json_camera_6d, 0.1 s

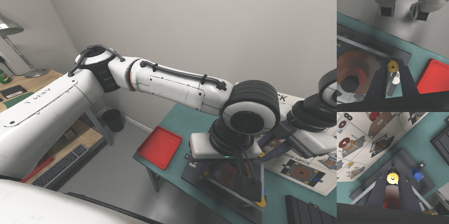R 311 139 375, 0 71 71, 15 70 -70, 24. L 113 177 341, 0 71 70, -100 0 0, 23. Base. Head 15 45. Camera 1365, 0 -71 -71
{"right": {"position": [0.311, 0.139, 0.375], "rotation": [0.988, -0.111, 0.106, 0.154, 0.697, -0.700], "gripper": 0.024}, "left": {"position": [0.113, 0.177, 0.341], "rotation": [0.006, 0.704, -0.710, -1.000, 0.004, -0.005], "gripper": 0.023}, "base": [0.000, 0.000, 0.000], "head": [0.255, 0.783]}

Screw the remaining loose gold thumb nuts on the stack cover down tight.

{"right": {"position": [0.311, 0.139, 0.375], "rotation": [0.963, 0.191, -0.190, -0.269, 0.680, -0.682], "gripper": 0.000}, "left": {"position": [0.115, 0.176, 0.341], "rotation": [-0.460, 0.625, -0.631, -0.888, -0.325, 0.326], "gripper": 0.000}, "base": [0.000, 0.000, 0.000], "head": [0.254, 0.783]}
